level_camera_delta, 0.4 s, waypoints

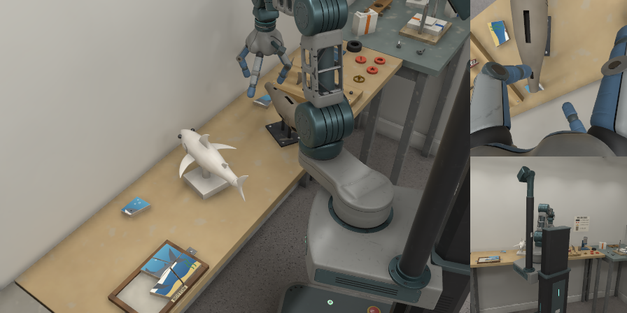R 80 883 1330, 0 100 -1, -94 0 33, 83, tips 0 -51 158, 124 0 138, 0 50 157, -124 0 138. Base. Camera 1058, 0 67 74, 100 1 0

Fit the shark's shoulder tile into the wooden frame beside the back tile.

R529560575506532497500t500500500i499500501m500501500r500500500 B500500500
